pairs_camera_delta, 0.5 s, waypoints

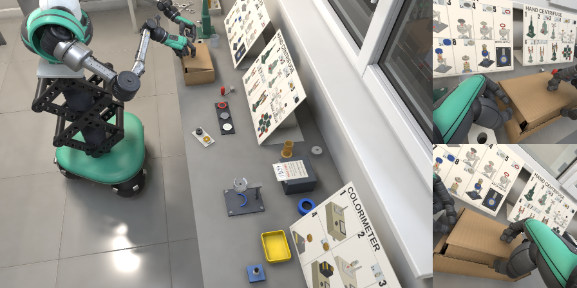R -145 -421 1697, 26 55 79, 96 -10 -24, 42, tips 16 20 125, 24 76 126, 7 79 126, -10 40 66, -22 39 60. L -135 -507 1788, 8 99 11, -100 8 -2, 1, tips 16 -36 123, 17 -60 124, 7 -44 68, -10 -40 60, -21 -39 54. Base. Camera 1933, -1 -62 -78

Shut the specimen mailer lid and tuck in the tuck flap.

R: position x=-9 y=+12 z=+11 rotation rx=+1.0 ry=-13.5 rz=+9.4 grip=-3 thumb thumb_x=+0 thumb_y=-1 thumb_z=+0 index index_x=+0 index_y=+0 index_z=+0 middle middle_x=-1 middle_y=-9 middle_z=-2 ring ring_x=+0 ring_y=+0 ring_z=-1 little little_x=+0 little_y=+0 little_z=+0 | L: position x=-1 y=+4 z=+4 rotation rx=+0.2 ry=-0.4 rz=+0.4 grip=+5 thumb thumb_x=+0 thumb_y=+4 thumb_z=+1 index index_x=-1 index_y=-1 index_z=+1 middle middle_x=+0 middle_y=+0 middle_z=+1 ring ring_x=+0 ring_y=-2 ring_z=+0 little little_x=+0 little_y=-1 little_z=+1 | base forward=+0 left=+0 turn_left=+0.0
